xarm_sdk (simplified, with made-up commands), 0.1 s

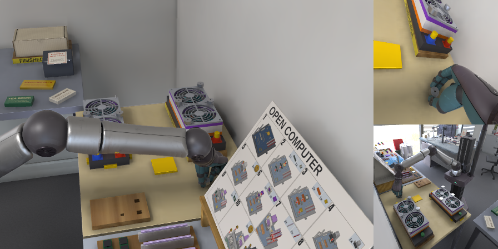R 724 -127 15, 0 0 -100, 78 63 0, 17, tips 16 31 124, 24 63 125, 6 64 125, -10 40 63, -21 39 57. Base. Camera 245 -1001 848, 36 76 -54, 91 -41 2
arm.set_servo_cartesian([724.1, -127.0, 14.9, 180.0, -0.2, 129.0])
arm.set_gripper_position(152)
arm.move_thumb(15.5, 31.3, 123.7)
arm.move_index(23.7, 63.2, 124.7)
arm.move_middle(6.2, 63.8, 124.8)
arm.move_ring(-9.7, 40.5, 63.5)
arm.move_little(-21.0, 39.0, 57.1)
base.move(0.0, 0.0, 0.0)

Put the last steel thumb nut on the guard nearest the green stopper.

arm.set_servo_cartesian([723.8, -126.9, 36.0, 180.1, 0.3, 129.5])
arm.set_gripper_position(24)
arm.move_thumb(15.5, 37.3, 122.7)
arm.move_index(22.5, 58.3, 123.9)
arm.move_middle(6.2, 57.8, 123.8)
arm.move_ring(-9.7, 40.5, 60.5)
arm.move_little(-20.4, 40.0, 55.0)
